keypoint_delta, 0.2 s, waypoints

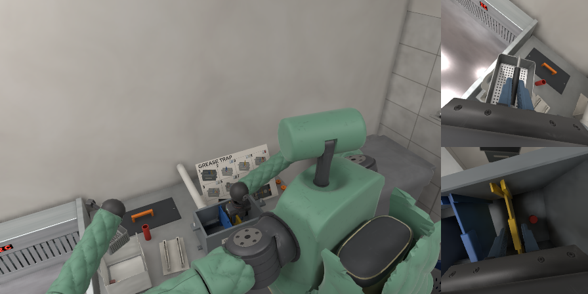R 13 1201 1132, -6 99 16, 92 -1 39, 30. L -511 958 896, -45 78 43, 64 -5 77, 12. Base. Camera 1304, -3 56 83, 100 6 0

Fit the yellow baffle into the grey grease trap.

R499475499468500487532499515 L500499500493501490508500509 B500500500
